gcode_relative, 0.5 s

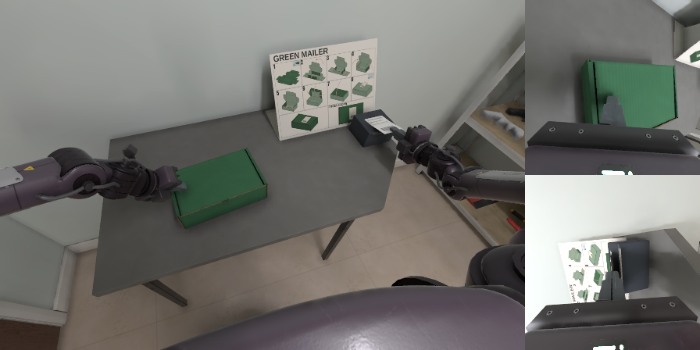R 569 -633 100, 96 -8 -26, -26 0 -97, 0. L 559 87 91, 36 -43 -83, -6 -90 44, 0. Base. Head -17 53. Camera 126 -25 650, 58 -18 -80, -30 -96 0

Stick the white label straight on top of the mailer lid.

T1 G91 G1 X-31.6 Y50.1 Z56.1 A0.1 B0.0 C0.2 S0.0
T2 G91 G1 X-0.4 Y0.2 Z0.3 A0.0 B0.0 C0.0 S0.8
